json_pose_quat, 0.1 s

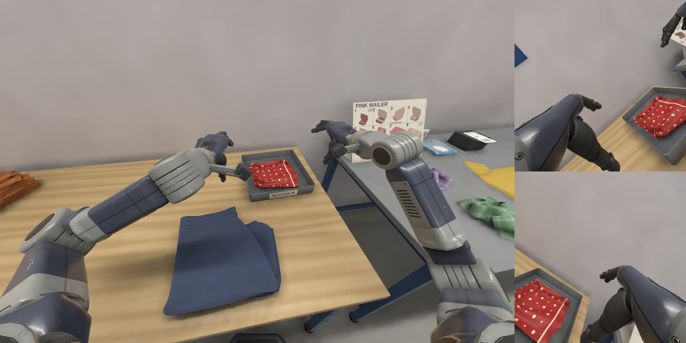R 620 -217 1066, 52 19 -83, 81 19 55, 96, tips 15 -12 123, 23 106 124, 6 106 125, -10 40 66, -21 39 59. L 535 93 1070, 54 -6 -84, -84 9 -54, 96, tips 15 12 123, 23 -101 126, 6 -106 126, -10 -41 66, -21 -39 59. Base. Head 0 40. Camera 119 0 1375, 76 0 -65, 0 -100 0
{"right": {"position": [0.620, -0.217, 1.066], "rotation": [0.157, 0.587, 0.755, 0.245], "gripper": 0.096, "thumb": [0.015, -0.012, 0.123], "index": [0.023, 0.106, 0.124], "middle": [0.006, 0.106, 0.125], "ring": [-0.010, 0.040, 0.066], "little": [-0.021, 0.039, 0.059]}, "left": {"position": [0.535, 0.093, 1.070], "rotation": [0.186, -0.640, 0.715, -0.210], "gripper": 0.096, "thumb": [0.015, 0.012, 0.123], "index": [0.023, -0.101, 0.126], "middle": [0.006, -0.106, 0.126], "ring": [-0.010, -0.041, 0.066], "little": [-0.021, -0.039, 0.059]}, "base": [0.000, 0.000, 0.000], "head": [-0.001, 0.701]}

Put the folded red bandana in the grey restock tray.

{"right": {"position": [0.590, -0.227, 1.071], "rotation": [0.163, 0.589, 0.753, 0.243], "index": [0.023, 0.106, 0.125], "little": [-0.021, 0.039, 0.060]}, "left": {"position": [0.519, 0.103, 1.073], "rotation": [0.201, -0.635, 0.711, -0.224], "thumb": [0.015, 0.013, 0.123], "index": [0.023, -0.105, 0.125]}}
